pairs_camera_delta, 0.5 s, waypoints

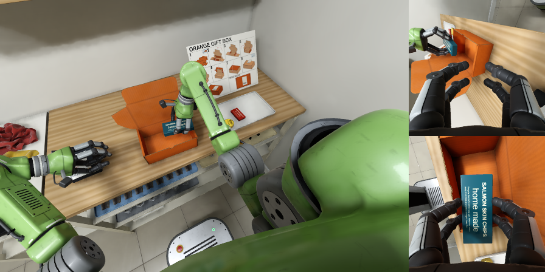R -112 -46 694, -30 57 76, -26 -82 51, 51, tips 18 -33 147, 18 34 146, -18 34 146, -18 -33 146. L -360 71 581, 64 -9 77, -46 75 47, 28, tips 18 22 147, 18 -22 146, -18 -22 147, -18 22 147. Base. Head -26 56. Camera 1563, 0 -56 -83

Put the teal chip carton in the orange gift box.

R: position x=-92 y=+17 z=-8 rotation rx=-2.5 ry=-6.1 rz=-6.3 grip=-15 thumb thumb_x=+0 thumb_y=+16 thumb_z=-4 index index_x=+0 index_y=-21 index_z=-5 middle middle_x=+0 middle_y=-20 middle_z=-5 ring ring_x=+0 ring_y=+19 ring_z=-4 | L: position x=-1 y=+0 z=+1 grip=+1 thumb thumb_x=+0 thumb_y=+0 thumb_z=+0 index index_x=+0 index_y=+0 index_z=+1 middle middle_x=+0 middle_y=+0 middle_z=+0 ring ring_x=+0 ring_y=+0 ring_z=+1 | base forward=+0 left=+0 turn_left=+0.0
